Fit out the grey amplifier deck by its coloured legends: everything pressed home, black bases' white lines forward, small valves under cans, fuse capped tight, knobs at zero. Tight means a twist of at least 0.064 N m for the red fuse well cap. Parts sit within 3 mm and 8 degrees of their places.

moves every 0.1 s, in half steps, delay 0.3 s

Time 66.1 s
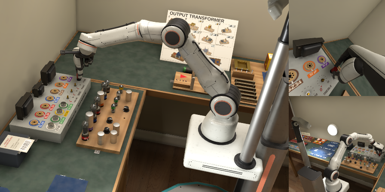C535 R436765661498600504478495597005t520547676i522586678m509562604r486557592l470556583e542668594

R502500496500546498500t508516496m500500496r500501496l500501497
R502498496500530498500t510516496i502484495m500500496r500501496l500501497
Rm500500496r499501496l500501497
Rt512516496m500500496r499501496l500501497
R502500496498502500500m500501496l500501497
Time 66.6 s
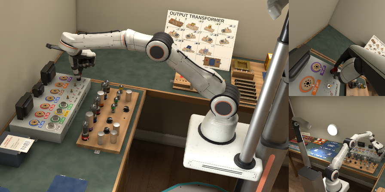C535 R436766661500600505531495595004t515548675i523583678m509562596r486557586l470557577e529685595

Rm500501497r500502498
hold
Rt510512497i501488496
R500498496t503504499i500496499r500499500
R500496496t500499500i500501500m500500501l500500501
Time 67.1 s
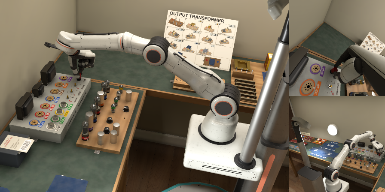C535 R436766661501600504537496593004t516548676i523584678m509563590r486559580l469559572e527689595

R500496496500500500500i500501500
R502498498t500498500i500501499
Rt500497500i500501499
R502494498t501494500i499505499m500499502r500499502l501499501
R502478498t503489501i498512500m500497505l500500504
R504462498500498500500t504492501i498510500m500499504r500499508l501498506
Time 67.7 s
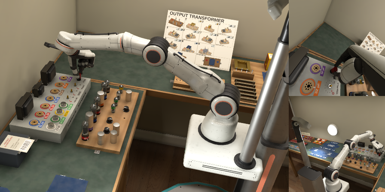C535 R436765661501600504537496593008t515546676i523587678m509564591r486559580l469559573e527690595

R511460495500482500500t504495500i500505500m499500510r500499506l500498504
R519470490500466500500t503498500l502496505
R526476485500456500500i500499500m500500507r500500503l501498504
R528484481500450500500r500500503
R531490480498444500500m500500503r500500503l500500502
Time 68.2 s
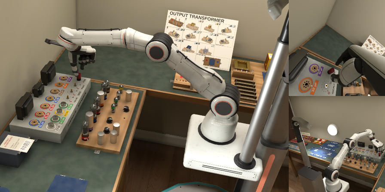C535 R437759660501600504528496596023t520536676i522599678m509561600r486557588l469557579e529684594

R535492478498436500500r500500503l500500502
R537492476500430500500
R539492475498426500500
R539490475498428500500
R533492480498440502500r500500501
